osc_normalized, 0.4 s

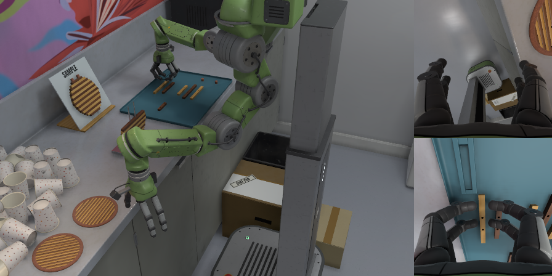R 629 -320 26, -1 0 -100, -100 0 1, 18, tips 18 -17 130, 18 17 130, -18 17 131, -18 -17 131. L 252 516 43, 0 0 -100, 87 -50 0, 126, tips 18 74 147, 18 -74 147, -18 -74 147, -18 74 147. Base. Camera -308 1288 940, 34 -75 -56, -92 -40 -3

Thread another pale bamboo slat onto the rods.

[0.002, -0.016, -0.013, 0.000, 0.000, 0.000, 0.72, 0.000, 0.000, 0.000, 0.000, 0.000, 0.000, 0.000, 0.000, 0.000, 0.000, 0.000, 0.000, 0.000, 0.000, 0.000, 0.000, 0.000, 0.000, -1.00, 0.000, 0.000, 0.000, 0.000, 0.000, 0.000, 0.000, 0.000, 0.000, 0.000, 0.000, 0.000, 0.000, 0.000, 0.000]
